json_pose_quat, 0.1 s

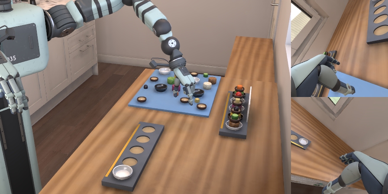R 510 -234 285, 0 0 -100, 100 0 0, 81, tips 13 -10 103, 18 89 104, 3 90 105, -11 90 102. L 536 400 67, 0 -1 -100, -98 18 0, 49, tips 13 3 105, 13 -82 105, 5 -37 62, -8 -34 55. Base. Camera 1221 -558 639, -61 66 -43, 74 67 0
{"right": {"position": [0.510, -0.234, 0.285], "rotation": [0.001, -0.707, -0.707, 0.001], "gripper": 0.081, "thumb": [0.013, -0.010, 0.103], "index": [0.018, 0.089, 0.104], "middle": [0.003, 0.090, 0.105], "ring": [-0.011, 0.090, 0.102]}, "left": {"position": [0.536, 0.400, 0.067], "rotation": [0.003, 0.638, -0.770, 0.002], "gripper": 0.049, "thumb": [0.013, 0.003, 0.105], "index": [0.013, -0.082, 0.105], "middle": [0.005, -0.037, 0.062], "ring": [-0.008, -0.034, 0.055]}, "base": [0.000, 0.000, 0.000]}

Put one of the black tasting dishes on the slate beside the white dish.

{"left": {"position": [0.523, 0.452, 0.067], "rotation": [-0.001, 0.649, -0.761, 0.003], "gripper": 0.050}}
